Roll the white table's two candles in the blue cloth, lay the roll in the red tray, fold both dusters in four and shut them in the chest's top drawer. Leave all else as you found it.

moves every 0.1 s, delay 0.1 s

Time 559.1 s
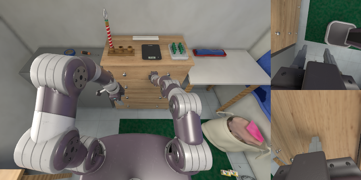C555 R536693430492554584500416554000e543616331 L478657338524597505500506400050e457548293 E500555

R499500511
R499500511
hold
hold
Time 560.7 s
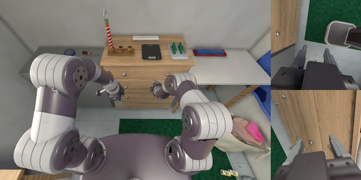C555 R536682384492565576500424565075e542583311 L478658338524597505500505400050e457548292 E500555

R500492478
R500499491
hold
hold
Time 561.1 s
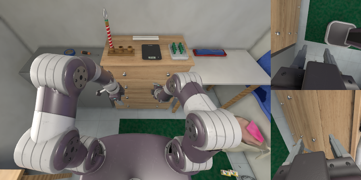C555 R536680379492566574500425567075e542579308 L478658338524597505500505400050e457548292 E500555

hold
hold
hold
hold
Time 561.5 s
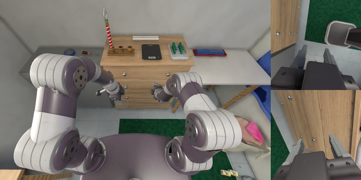C555 R536680378492567574500426567075e542579308 L478658338524597505500505400050e457548292 E500555

hold
hold
hold
hold
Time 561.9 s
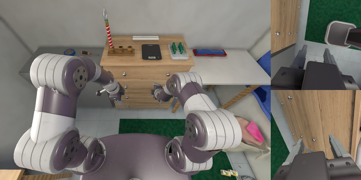C555 R536680378492567574500426567075e542579308 L478658338524597505500505400050e457548292 E500555

hold
hold
hold
hold
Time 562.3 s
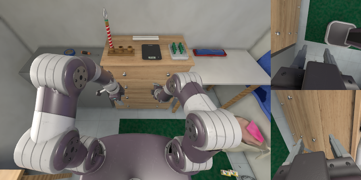C555 R536680378492567574500426567075e542579308 L478658338524597505500505400050e457548292 E500555

done
